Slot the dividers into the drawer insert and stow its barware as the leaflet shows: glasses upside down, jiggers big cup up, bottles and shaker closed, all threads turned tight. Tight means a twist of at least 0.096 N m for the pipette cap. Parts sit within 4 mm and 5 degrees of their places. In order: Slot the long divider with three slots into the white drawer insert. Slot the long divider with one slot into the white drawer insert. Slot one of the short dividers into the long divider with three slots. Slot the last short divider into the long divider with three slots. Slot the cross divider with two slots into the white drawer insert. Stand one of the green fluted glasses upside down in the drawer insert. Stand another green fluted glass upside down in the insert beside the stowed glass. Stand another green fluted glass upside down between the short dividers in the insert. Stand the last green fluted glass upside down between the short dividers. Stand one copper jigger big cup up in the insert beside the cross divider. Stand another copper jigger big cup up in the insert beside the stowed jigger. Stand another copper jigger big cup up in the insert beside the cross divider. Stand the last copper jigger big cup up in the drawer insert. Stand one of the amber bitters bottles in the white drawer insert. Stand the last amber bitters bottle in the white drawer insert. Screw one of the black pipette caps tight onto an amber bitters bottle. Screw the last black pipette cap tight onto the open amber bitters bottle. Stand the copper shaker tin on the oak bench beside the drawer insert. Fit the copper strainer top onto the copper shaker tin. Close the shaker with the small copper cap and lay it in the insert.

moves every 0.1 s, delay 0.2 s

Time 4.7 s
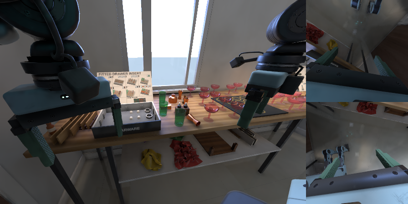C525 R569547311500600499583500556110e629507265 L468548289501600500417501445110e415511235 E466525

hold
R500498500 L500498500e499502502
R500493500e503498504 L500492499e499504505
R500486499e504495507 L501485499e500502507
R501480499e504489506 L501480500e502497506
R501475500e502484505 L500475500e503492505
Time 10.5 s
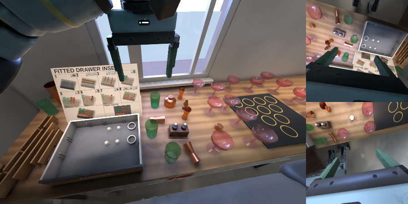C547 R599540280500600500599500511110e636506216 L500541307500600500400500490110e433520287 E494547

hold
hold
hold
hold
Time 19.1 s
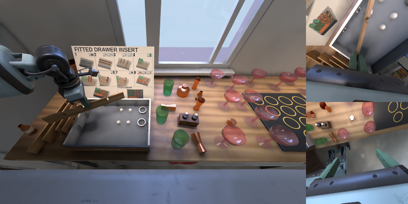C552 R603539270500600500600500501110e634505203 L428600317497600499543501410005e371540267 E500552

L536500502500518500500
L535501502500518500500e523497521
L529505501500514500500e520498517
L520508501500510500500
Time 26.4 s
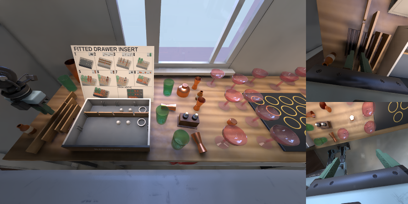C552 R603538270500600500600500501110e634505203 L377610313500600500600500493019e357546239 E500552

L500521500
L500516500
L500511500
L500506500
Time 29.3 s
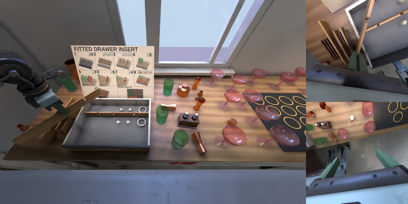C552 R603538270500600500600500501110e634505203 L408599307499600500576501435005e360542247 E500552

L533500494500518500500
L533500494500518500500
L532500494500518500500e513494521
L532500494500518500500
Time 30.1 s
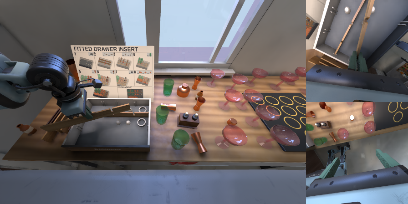C552 R603538270500600500600500501110e634504203 L437599302498600500530501405005e370539265 E500552

L526504495500515500500
L519507496500511499500
L512506498500506499500
L506503499500503500500e504498504
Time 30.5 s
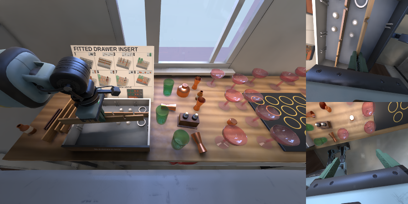C552 R603538270500600500600500501110e634504203 L450600299496600500505500400005e379539275 E500552

L502501500e503497502
Le502498501
hold
hold
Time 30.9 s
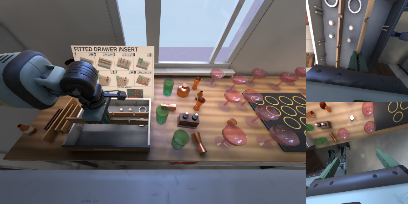C552 R603538270500600500600500501110e634505203 L454602298497600501499501400005e381539277 E500552

hold
hold
L499502500
L499504500
L499507500499499500500
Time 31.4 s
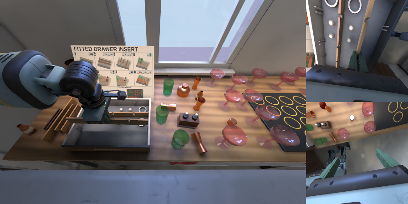C552 R603538270500600500600500501110e634504203 L454602298497600501499501400005e381539277 E500552

L500508500
L502506500500500500500
L503504500
L501505500500500498500
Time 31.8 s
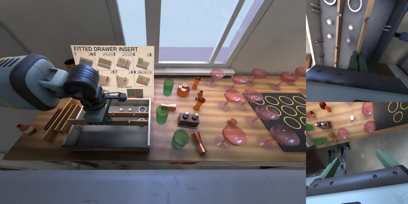C552 R603538270500600500600500501110e634504203 L454605298497600500500500400005e381540277 E500552

L500507500500500496500
L500511500
L500514500500500499500
L500519500
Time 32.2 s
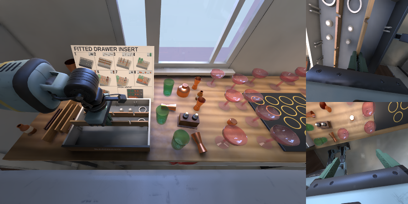C552 R603538270500600500600500501110e634504203 L454607299501600500499500400005e380542277 E500552

L500523500
L500531500
L500532500
L499527500
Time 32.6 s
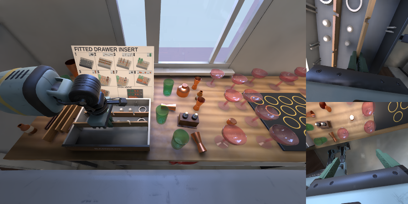C552 R603538270500600500600500501110e634505204 L454613299501600500499500400006e380545277 E500552

hold
hold
hold
L499500500500500499510
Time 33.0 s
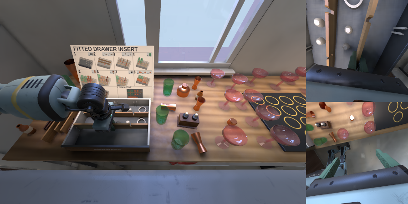C552 R603538270500600499600500501110e634504202 L454620298500600500499500400006e381549277 E500552

hold
hold
hold
L500497499
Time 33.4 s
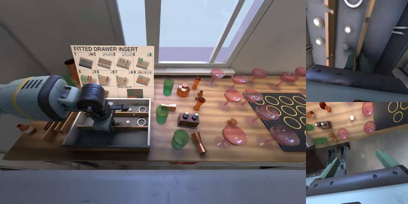C552 R603538270500600500600500501110e634504203 L454621299501600500499500400016e381549277 E500552

L500485500e499490499
L497473501500498500500e497483497
L490474501500492500500
L482482502500486500503
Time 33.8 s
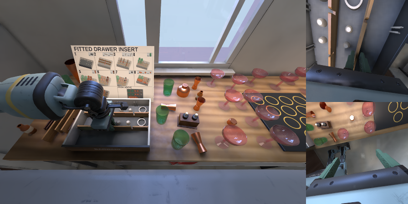C552 R603538270500600500600500501110e634505203 L453614299501600500500500400016e380546276 E500552

L478489503500483501500
L476496503500482501500
L476499504500482500500
L476500504500482500500
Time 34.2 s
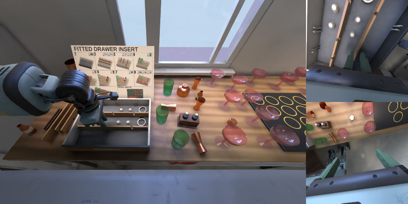C552 R603538270500600500600500501110e634505203 L446609300501600500521500402019e375543271 E500552

L476499503500481500500
L476499503500482500500
L477499504500482500500
L477499504500482500500e490497484
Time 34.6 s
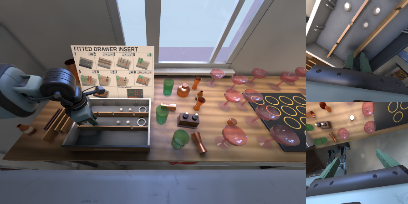C552 R603538270500600500600500501110e634505203 L435608301501600500548500412019e369544263 E500552

L476499503500482501500
L476499503500482501500
L477499504500482500500
L477500503500482500500
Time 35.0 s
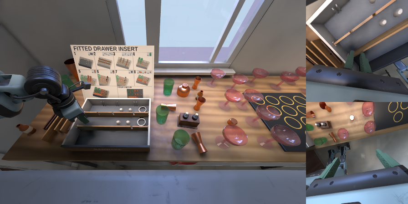C552 R603538270500600500600500501110e634504203 L424607303500600500570500429019e364543256 E500552

L476500503500482500500
L476499504500482500500
L476499504500481500500
L477499503500482501500
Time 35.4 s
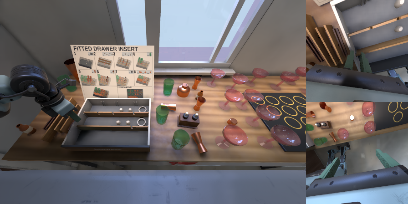C552 R603538270500600500600500501110e634504203 L414607304501600500587500451019e361544249 E500552

L476499503500482501500
L477500503500482500500
L481504503500485500500
L486508503500489500500
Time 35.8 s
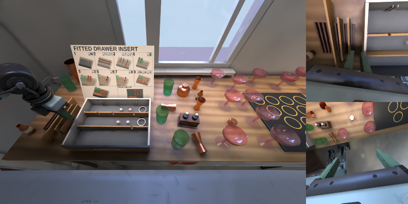C552 R603538270500600500600500501110e634504203 L403607306500600500597500478019e359545243 E500552

L491507502500493500500
L496504500
L499501500500499501500
L500500500
